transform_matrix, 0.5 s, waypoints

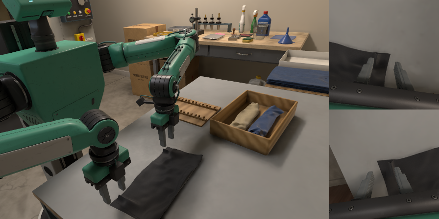R 490 -216 50, 0 0 -100, 13 99 0, 43. L 508 54 48, 1 0 -100, 7 100 0, 43. Base. Camera 827 -490 514, -45 76 -48, 88 48 -6
right matrix: -0.991 0.132 -0.002 0.490 0.132 0.991 -0.004 -0.216 0.001 -0.004 -1.000 0.050; gripper: 0.043
left matrix: -0.997 0.074 0.010 0.508 0.074 0.997 -0.005 0.054 -0.010 -0.004 -1.000 0.048; gripper: 0.043
base: 0.000 0.000 0.000

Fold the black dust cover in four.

right matrix: -0.762 0.648 -0.004 0.527 0.648 0.762 -0.005 -0.214 0.000 -0.006 -1.000 0.058
left matrix: -0.997 0.073 0.010 0.505 0.073 0.997 -0.005 0.049 -0.010 -0.004 -1.000 0.051
